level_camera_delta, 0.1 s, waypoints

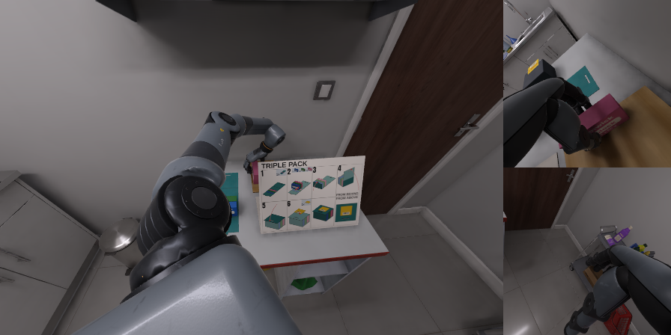R 504 258 -346, 0 100 0, 84 0 55, 96, tips 17 -13 122, 29 106 123, 6 107 125, -18 107 121. L 20 603 654, 9 100 1, 99 -9 9, 41, tips 17 -18 123, 26 -75 125, 6 -75 124, -15 -75 121. Base. Head 57 43. Camera 673, 0 68 73, 100 0 0

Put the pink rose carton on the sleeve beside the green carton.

R500500500 L500500500500500500497t499497500i500502500m500502500r500502500 B500500500 E496500
